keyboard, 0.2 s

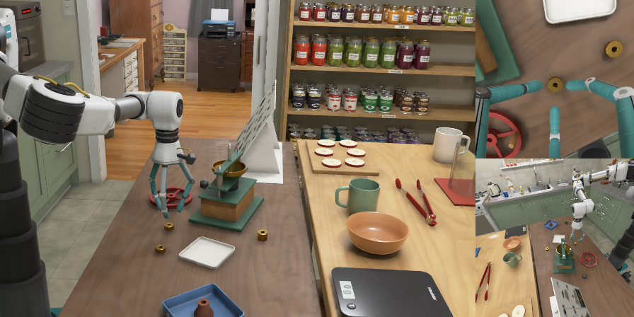R -169 638 1224, 0 100 0, -91 0 -40, 40, tips 0 -27 200, 23 13 200, -23 13 200. Base. Camera 700, 1 37 93, 100 -3 0

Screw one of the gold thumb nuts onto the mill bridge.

> a1 f14
